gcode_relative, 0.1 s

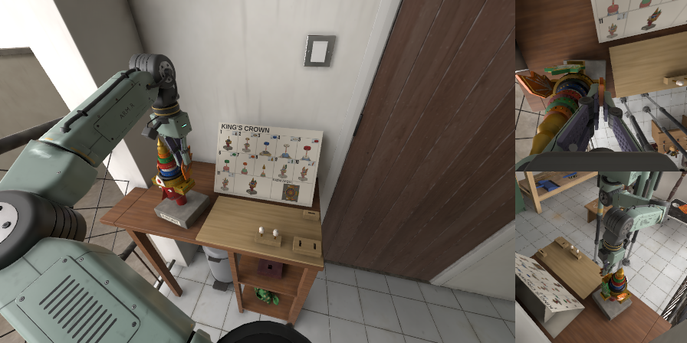R 696 276 249, 5 -2 -100, -32 -95 0, 4. Camera 242 7 568, 79 7 -61, 8 -100 0

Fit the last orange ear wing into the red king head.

G91 G1 X0.0 Y0.0 Z0.0 A0.0 B0.0 C0.0 S0.0
